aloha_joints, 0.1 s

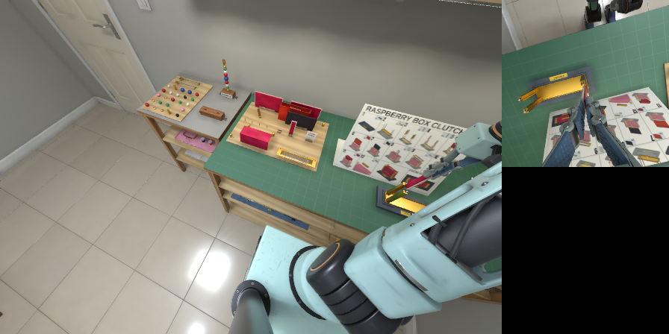R joints 28 28 -6 94 4 58 -35, 469 -274 242, 1 0 -100, 0 100 0, 5. Torso joints 399. Base. Camera -18 163 720, 48 21 -85, 40 -91 0
[0.480, 0.487, -0.107, 1.636, 0.064, 1.010, -0.613, 0.04, 0.399, 0.000, 0.000, 0.000]

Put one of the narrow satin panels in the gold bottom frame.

[0.481, 0.495, -0.106, 1.643, 0.065, 0.996, -0.613, 0.00, 0.399, 0.000, 0.000, 0.000]
